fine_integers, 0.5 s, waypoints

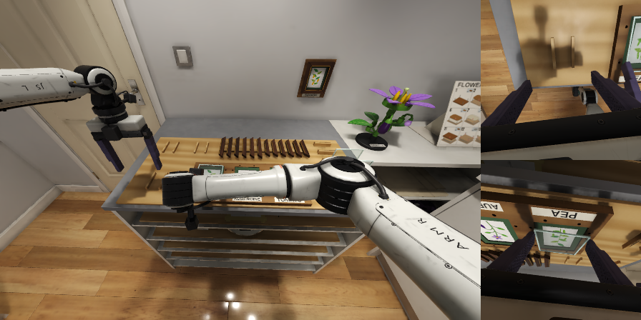R 510 142 55, 67 5 -74, -1 100 5, 99. L 512 355 124, -10 -1 -99, 11 -99 0, 115. Base. Head 3 43. Camera 153 4 501, 73 3 -68, 4 -100 0
50991,14159,5487,72,24039,655,9881,51166,35461,12408,31240,1662,-1590,11500,0,0,0,440,7506

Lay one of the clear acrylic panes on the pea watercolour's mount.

51034,14023,5159,71,23991,672,8981,51163,35463,12413,31237,1669,-1593,11500,3,2,-1,438,7501
